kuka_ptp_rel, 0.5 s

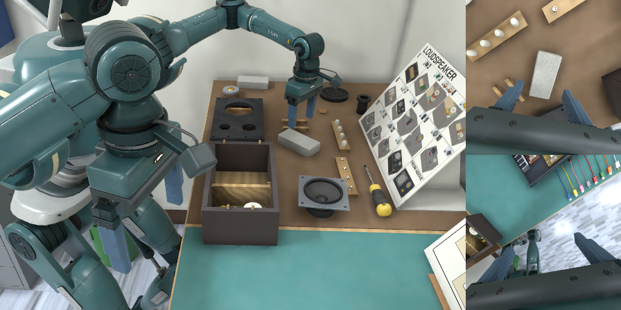R joints 123 63 -89 104 -66 115 -133, 382 -313 309, 0 0 -100, 0 -100 0, 110. L joints 114 75 -117 107 -85 85 8, 411 390 94, 0 0 -100, -39 -92 0, 72. Torso joints 321. Base. Camera 606 -600 656, -31 76 -57, 93 38 0

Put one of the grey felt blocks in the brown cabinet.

L: PTP_REL {A1 -6.73, A2 -1.16, A3 -1.88, A4 -0.36, A5 -3.68, A6 -7.90, A7 0.61}
